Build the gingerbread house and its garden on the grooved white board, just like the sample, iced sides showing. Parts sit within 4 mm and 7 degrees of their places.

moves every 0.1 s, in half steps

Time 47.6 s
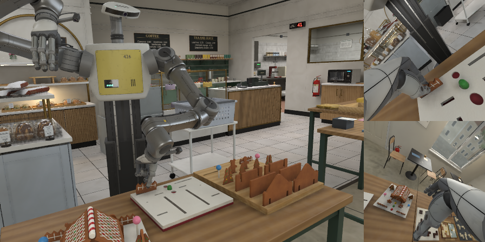C511 R402495456500600500523500403104t509490633i525612635m507613635r489613631e313460501 L460611500488599501556507417000t517459635i518441637m507452569r489455562e523547548

L497508501503500493500
L496510500504500491500
L496508498506500492500
L496504498506500492500
hold
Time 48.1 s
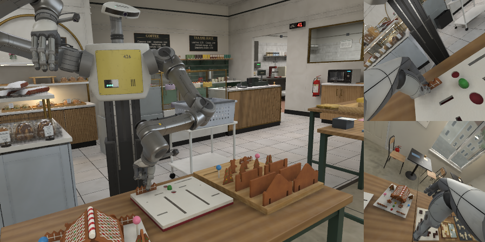C511 R402495456500600500523500403104t509490633i525612635m507613635r489613631e313460501 L459613500496600506556507418000t517459635i518441637m507452569r489455562e519546544

hold
hold
Lt501493498i501508497
Lt500498499i500503499
Lt500501500i500499500
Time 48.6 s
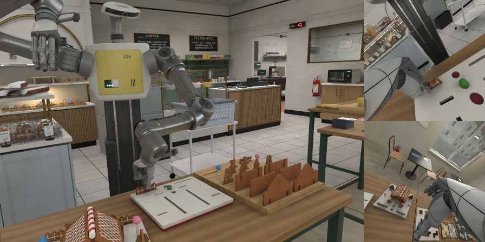C511 R402495456500600500523500403104t509490633i525612635m507613635r489613631e313460501 L459613500496600506556507418000t517460635i517441636m507452569r489455562e519546544

hold
Li500499500
Lt500501500i500499500
Lt500503500i500497500
Lt499506499i499493499m500500502r500501503
Lt499507499i499492499r500501505
